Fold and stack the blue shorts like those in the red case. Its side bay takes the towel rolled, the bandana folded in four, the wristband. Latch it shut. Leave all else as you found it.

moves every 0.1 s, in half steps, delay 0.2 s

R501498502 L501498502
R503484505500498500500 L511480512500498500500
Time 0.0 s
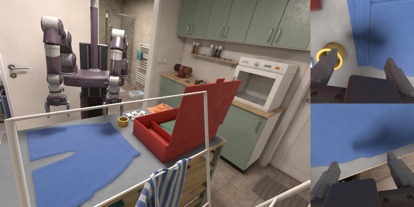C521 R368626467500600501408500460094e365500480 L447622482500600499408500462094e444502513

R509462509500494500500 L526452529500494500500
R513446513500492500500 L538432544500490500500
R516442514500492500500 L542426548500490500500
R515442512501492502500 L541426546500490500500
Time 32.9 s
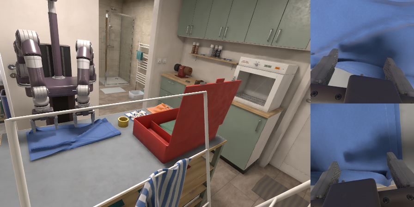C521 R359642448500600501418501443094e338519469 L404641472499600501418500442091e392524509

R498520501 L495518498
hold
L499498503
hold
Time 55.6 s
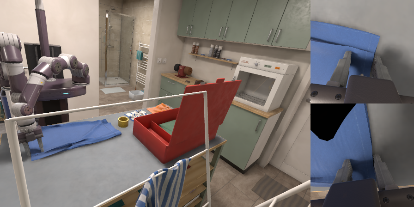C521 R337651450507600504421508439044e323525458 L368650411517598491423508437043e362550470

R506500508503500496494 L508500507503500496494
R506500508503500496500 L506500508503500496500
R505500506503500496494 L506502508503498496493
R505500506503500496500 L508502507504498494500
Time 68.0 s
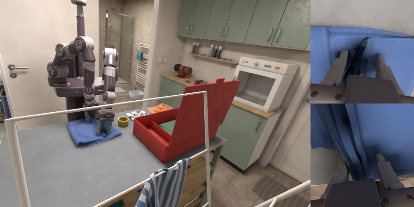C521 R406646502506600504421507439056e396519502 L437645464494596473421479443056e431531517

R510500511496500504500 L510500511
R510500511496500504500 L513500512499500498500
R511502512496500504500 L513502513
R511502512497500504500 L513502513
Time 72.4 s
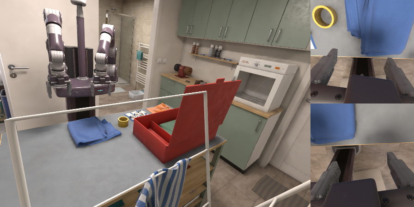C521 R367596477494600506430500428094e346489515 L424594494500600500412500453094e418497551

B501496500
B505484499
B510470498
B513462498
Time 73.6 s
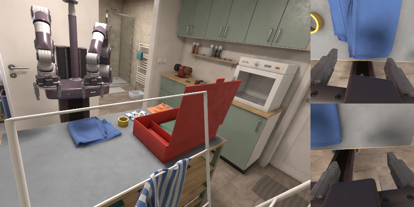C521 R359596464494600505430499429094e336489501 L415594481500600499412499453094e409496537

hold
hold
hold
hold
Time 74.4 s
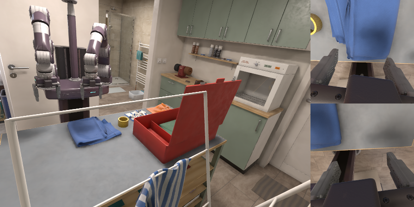C521 R359598463495600506429500429088e337489500 L414595477501600499412501453088e409497535

R524534517e520510481 L501526448495494494500
R525538519499504494496 L501530448495494494496
R525540519499504494500 L500534446495494494500
R525542519499504494495 L497536445495494494495
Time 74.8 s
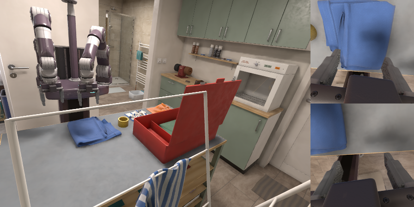C521 R364605466498600506428502431079e341490495 L414601466505600497414503449079e408502526

R527546518499504494500 L495542446494494492500
R525548519498504492495 L496546448494492492495
R523546520500504491500 L496548453494492492500
R523546520501506493496 L493548459496494493496
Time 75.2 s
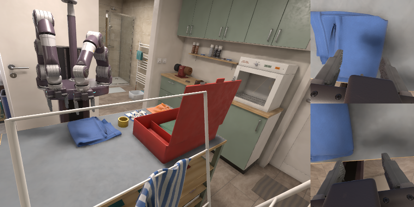C521 R369615469502600505426505433069e348494489 L413609454510599495417506445069e407511515

R521546519501506493500 L492550462498494492500
R520544517504504494496 L492552466501494493497
R517544516504502494500 L492554471502496495500
R515542517504502494497 L492554475502496495496
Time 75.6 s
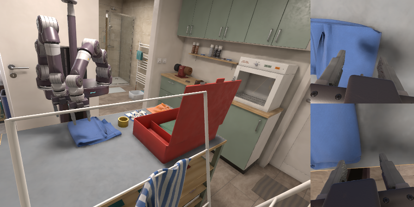C521 R374626473507600506424509436061e357500482 L412620445516599494420510440062e404521505

R514538515504504494500e479550524 L492554479502496495500e495530480
R513534513504504494500 L493550481502496495500
R507532514504502496500 L492546484
R506528513504502496500 L494540487501498497500
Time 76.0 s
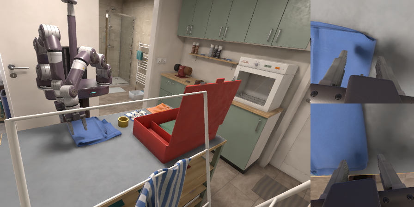C521 R378635475511599508423514438058e358510484 L410632439520598497423514438058e402532497

R504516509 L497524495501498497500
R501504506500500500497 L498506501500500500497
R498498505500500500497 L499498503498500501497
hold
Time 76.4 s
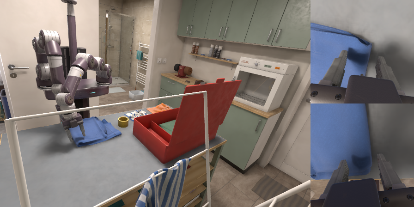C521 R379640477513599510422517439057e356517485 L409639437522598499424517437058e400541493

hold
hold
R501510502 L500508504
R501520502 L500518504
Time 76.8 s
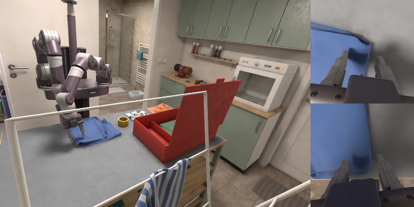C521 R379640477513599510422517439055e356517485 L409639437522598499424516437055e400541493

R499524503 L500524504
R499522503 L500522504
R501522502 L499522507
R501522502 L499522507
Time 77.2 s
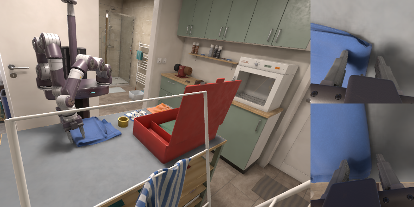C521 R379645477513599510422517439055e357520484 L409643437522598499424516437055e400543492

R501520502 L500520504
R499516503 L500518504
R499508503
R501502502500500500496 L499502503500500500496
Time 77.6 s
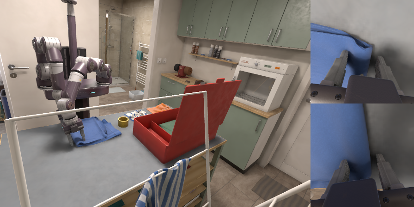C521 R379649477513599510422517439055e358525484 L409648438522598499424516437055e400546491

R502500504 L502500504501500497500
R504500504501500497495 L504500504503500496495
R505500506502500495500 L505498506
R505500506502500495494 L504498504503500496494
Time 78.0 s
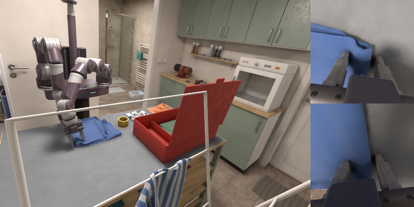C521 R379650477514598511422517439046e358526484 L409649438523597500424518437046e400548491

R505500506503500496500 L505500506503498496500
R505500506504500496494 L505500506503498496494
R505500506504500496500e496506497 L505500506504500496500
R505500506503500496494e500504496 L505498506503500496495
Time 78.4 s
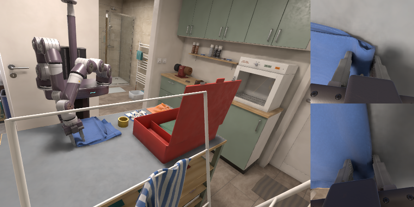C521 R380650478517598513423521440035e356527485 L410649439525597502425521437034e399549490

R506500508e502502499 L505498506501500497500
R506498508500500500494e501502502 L505498506500500500494
R506498508e501502502 L505498506500500500500
R505498506500500500494e501502502 L505498506500500500495
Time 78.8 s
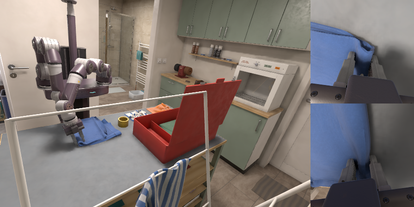C521 R381650479519597514423524440025e356527484 L411649440528596504426524438025e399549490

R505498506e503502501 L505498506
R506498508500500500490e504500500 L508498507500500500490e503500501
R506498508500500500490e504500500 L507498505500500500490e501500502
R504502507500500500493e502504499 L505500506500500500493
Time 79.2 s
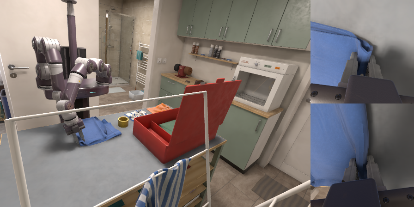C521 R382649479519597514423524440015e356527485 L412648440527596504426524438014e400548490

R503504505502500499493 L504500504500500500493
R500506504500500500495 L504502504500500500494
R499506503500500500495 L504504503500500500494
R499506503501500502495 L504504503500500500495
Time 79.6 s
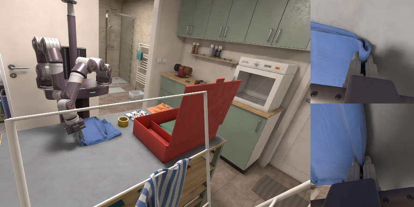C521 R383649480520597515424525440009e357526485 L412648441527596503425523438010e400547491

hold
hold
hold
hold
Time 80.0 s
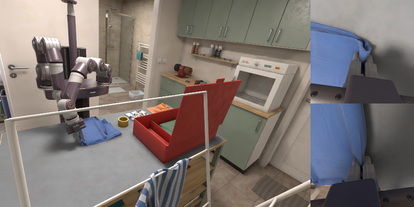C521 R383649480520597515424525441009e357526485 L412648441527596503425523438010e400547491

R498504505 L502502504
R498496505499500503500 L504494504
R501484506497500504500 L505482506498500501500
R504476507497500504500 L505472506497500504500
R504470509497500504500 L505466506497500504500
R504466509497500504500 L506466508497500504500
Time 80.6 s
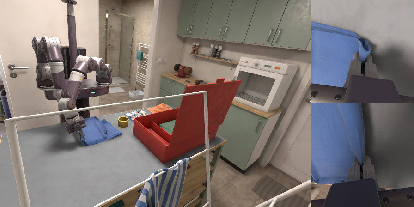C521 R383646480519597514423523440008e357524486 L413645441527596503425522437010e401545491

R504466509496500504500 L506466508496500504500
R506466508496500506500 L506464508496500504500
R507464510496500506500 L506462508496500504500
R507462510496498506500 L509462509496498504500
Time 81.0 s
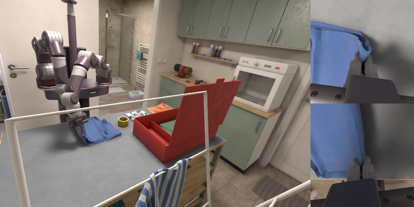C521 R384640481515598511422519440008e358517488 L414638442523597500425518437010e402538494

R508462512496498504500 L510460511496498506500
R510460511496500506500 L511458512495500507500
R512458510495498507500 L513458512495498507500
R513458512493498508500 L515458512495498507500
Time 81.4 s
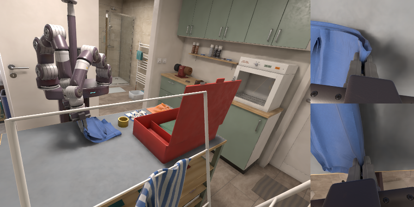C521 R386631483511599508422514439008e362509489 L416630444519598497424513436010e405530498

R512460514495498507500 L516456514493498508500
R512458514495496507500 L515454517493496508500
R511456512493496508500 L514456515495496507500
R509456509493496508500e471482530 L514456515495496507500
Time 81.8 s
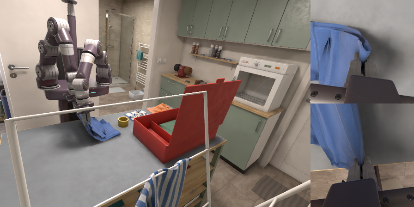C521 R388623485506600504423507437008e365500492 L420621447514599493425506434010e408522504

R508458507495496507500e466486526 L516456514494494505500
R508456507496492506500 L519456515496492504500
R508456507496490504500 L520456517496490504500
R504456504496486504500 L522456521496486504500
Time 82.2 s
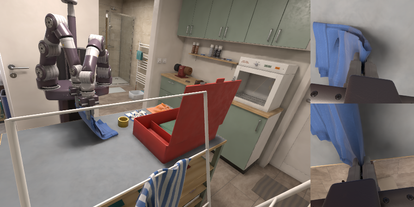C521 R391614487500600499425500434008e360496498 L423612450509599489427499431010e411515510

R503458501496484504500 L524456521497484504500
R502458499496480504500 L525456523497480504500
R503460496496478504500 L525458523496478502500
R501462493497476504500 L525462523496476502500
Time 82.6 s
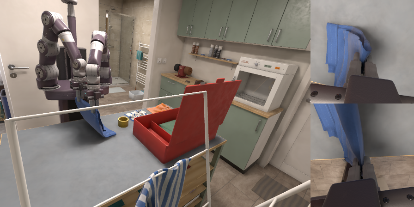C521 R392605487498600496432495427008e353493502 L428603454507599487435495424009e414509517

R497466490497476504500 L523466524496476502500
R496470488495476503500 L521470523496476502500
R496476488495476503500 L518476522496476502500
R497480486496476502500 L515478521496476502500
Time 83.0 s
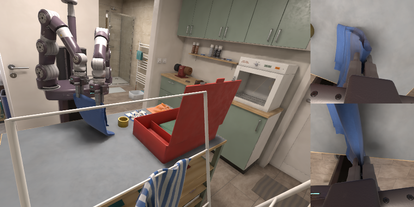C521 R392597485496600493446492416008e347491504 L434596458508599486449491414009e415504524

R496480484496476502500 L515480521496476502500
R495482482495474503500 L513482522496474502500
R497484481495474503500 L512482523496474500500
R497484481495474503500 L510484524496474500500
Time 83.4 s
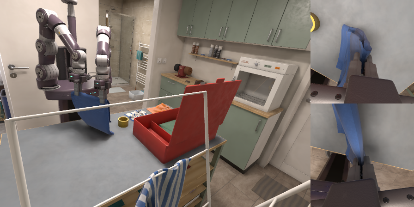C521 R392593481497599490462489408008e344491505 L437592463508598484466488407009e416501529

R498484479495472503500 L510484524496472500500
R498486479496472502500 L508486525497472499500
R498488479496472500500 L507488523497472499500
R500488478496474500500 L505488524498474501500
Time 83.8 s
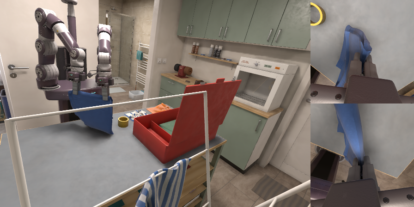C521 R391590476498599486482486403008e342490505 L440588467511598483485485402008e416498534

R500488478496474500500 L505488522498474501500
R503490479496474500500 L502490521497474499500
R503490479496474500500 L502490521497474499500
R503490479496476502500 L499490521497476499500e496488515
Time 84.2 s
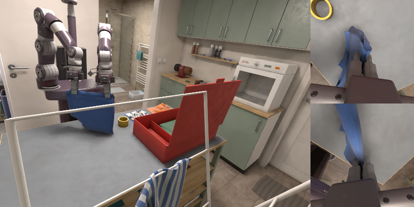C521 R392588471501599484501484401008e341490505 L441586472514598484505483402008e415496538

R503490479496478502500 L499490521497476499500e493490513
R503492479497476499500 L498492519499476498500e496492513
R504492480497476499500 L497492517499478498500e495496512
R504492482497478499500 L497492517499478498500e495496512
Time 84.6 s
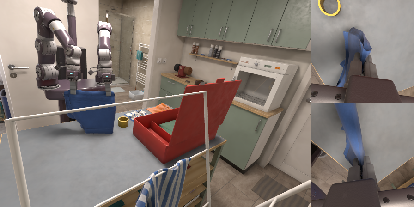C521 R393586466504598482519482403008e341489504 L441585476517597484523481405008e414494542

R504492482498480501500 L496492518499478498500e495496512
R506492481498480501500 L496492518499480498500e496496511
R507494483496480500500 L495494516500480500500e496496509
R506494486497482499500 L496494513500480500500e497498508
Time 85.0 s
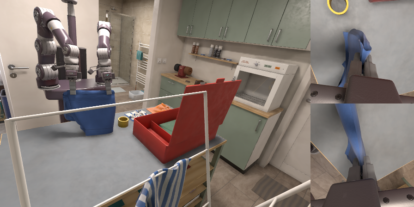C521 R394585462507598482534481408008e341490503 L440584479520597486537480410008e412493544

R506494486498482501500 L496494513499482498500e497498508
R506494486498482501500 L494494514499484498500e497498508
R506494486497484499500 L494496514500484500500e496498506
R507494487497486499500 L494496514500484500500e498498505
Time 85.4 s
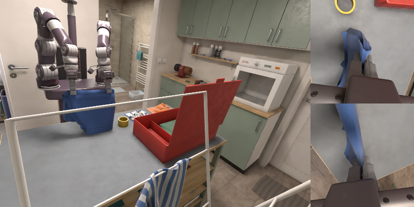C521 R396584458510598483547480414008e342490502 L439583482522597488550479416008e411493546

R505496488498484501500 L495496512501484497500e497498504
R505496488498486501500 L495496512501484497500e497500504
R504496491498488501500 L494496510500486500500e499500503
R502496495500492500500 Le501500502
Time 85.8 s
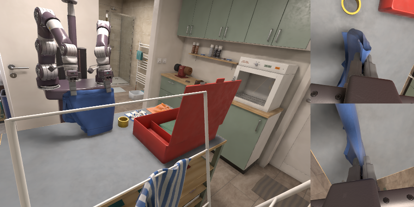C521 R398583455512598483557479420008e344490500 L438582484523597490559478422008e411492547

R499498498
L500500504
hold
hold
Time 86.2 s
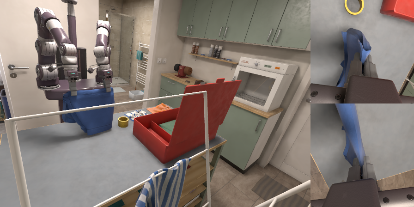C521 R399583454513598484560479423008e344490499 L437582484523597491563478425008e410492548

hold
hold
hold
hold
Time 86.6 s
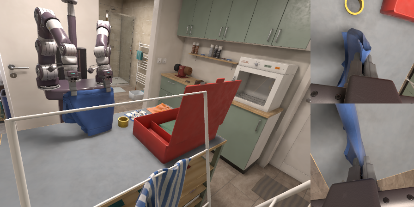C521 R399583454513598484560479423008e344490499 L438582484523597491563478425008e410492548

hold
hold
hold
hold
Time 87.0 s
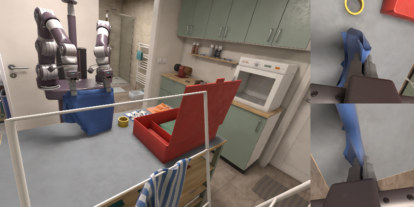C521 R399583454513598484560479423008e344490499 L438582484523597491563478425008e410492548

hold
hold
hold
L500496504
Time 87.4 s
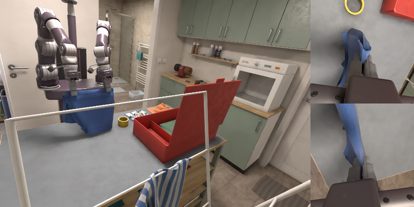C521 R399583454513598484560479423008e344490499 L438582484523597491563478425008e410492548

R496490502e498490501 L500488504e499492498
R496476502e498476501 L500476504e501478497
R496462502e500464500 L499462503e501464497
R497450499e496458502 L499452503e500458500
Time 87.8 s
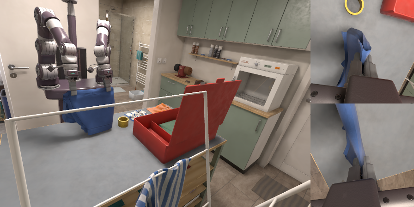C521 R399582454513598484560479423008e344490499 L438580484523597491563478425008e410492548

R497446499e496458504 L500448504e499458503
R496452502e497460504 L500452504e498460501
R496458502e498460501 L502458504e499462498
R498460501e500460500 L502460504e501462497
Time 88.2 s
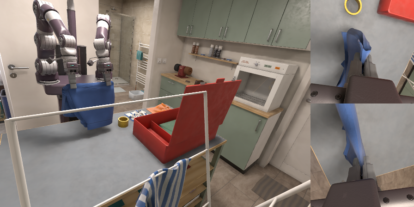C521 R399572454513598484560479423008e344482500 L437570484523597491563478425008e410483549

R498460501e500460500 L500460504e499462498
R496460502e500460500 L500460504e499460498
R496460502e500460500 L499460503e501460497
R496460500e500460500 L499460503e501462497
